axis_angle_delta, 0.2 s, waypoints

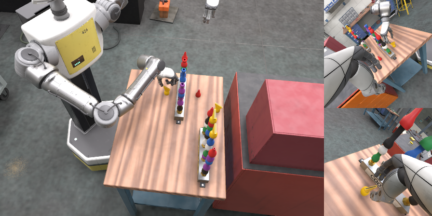R 453 255 95, 0 0 -100, 63 77 0, 42, tips 14 22 134, 26 80 135, 6 79 135, -11 44 71. L 439 639 297, 0 0 -100, -37 93 0, 42, tips 14 -21 134, 26 -80 135, 6 -80 135, -11 -43 71. Base. Camera 987 -465 1196, -34 43 -83, 78 62 0

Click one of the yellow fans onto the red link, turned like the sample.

right position: 0.0 0.0 -1.6; rotation: 0.45 -0.57 0.68 0.5; gripper: 4.1; thumb: 0.0 0.1 -0.1; index: 0.0 0.0 0.0; middle: 0.0 -0.1 0.0; ring: 0.0 0.0 -0.1
left position: 0.0 0.0 0.0; rotation: -0.01 -1.00 -0.02 0.1; gripper: 4.2; thumb: 0.0 0.1 0.0; ring: 0.0 0.0 0.0
base: 0.0 0.0 0.0
